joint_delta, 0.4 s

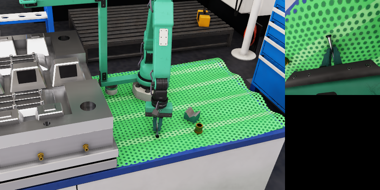R joints 14 16 142 18 5, 282 -71 14, 6 -2 -100, -33 -94 -1, 9. Camera 1269 -542 950, -76 30 -58, 33 94 6

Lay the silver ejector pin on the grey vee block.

R496475499526504491
